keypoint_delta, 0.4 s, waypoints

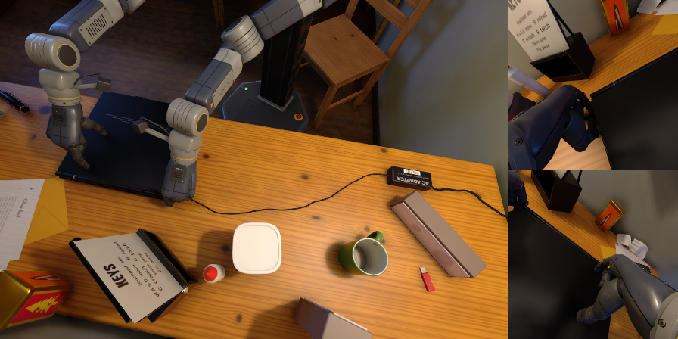R -412 575 298, -1 100 -1, -19 -1 -98, 60, tips 16 -5 124, 15 96 125, 6 44 74, -10 41 66, -22 40 59. L -191 627 194, -15 99 2, 16 0 99, 0, tips 14 -36 106, 19 -54 108, 6 -46 62, -10 -44 56, -22 -41 51. Base. Camera 631, 3 92 39, 100 -3 0

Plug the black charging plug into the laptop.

R498508501500500497502501506t500502501i500500500m500500500r500500500l501499501 L504501499498500502498500502t506480487i504519485m500500500r500500499l500500500 B500500499
